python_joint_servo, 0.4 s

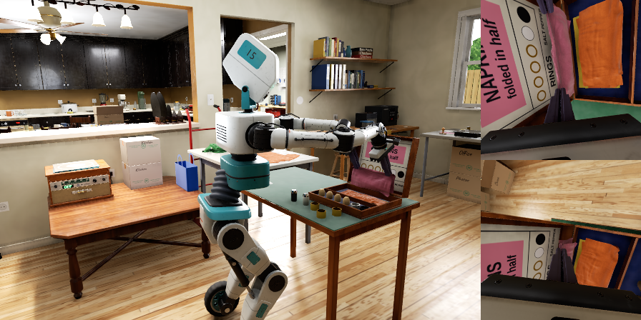R joints 86 23 -81 52 75 -66 -73, 734 -188 156, 46 11 -88, -86 -20 -48, 2. L joints 91 -9 -94 39 -111 75 -26, 692 -4 156, 47 11 -88, -86 -19 -48, 2. Torso joints 282. Base. Camera -454 -1431 578, 31 93 -21, 95 -32 -2
right.servo_j([1.501, 0.401, -1.420, 0.913, 1.304, -1.151, -1.268])
right.gripper.move(0.002)
left.servo_j([1.593, -0.150, -1.647, 0.678, -1.942, 1.302, -0.454])
left.gripper.move(0.002)
torso.move(0.282)
base.move(0.000, 0.000, 0.000)

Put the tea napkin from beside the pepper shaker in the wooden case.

right.servo_j([1.510, 0.419, -1.471, 0.944, 1.327, -1.125, -1.242])
right.gripper.move(0.003)
left.servo_j([1.585, -0.138, -1.654, 0.714, -1.951, 1.303, -0.426])
left.gripper.move(0.003)
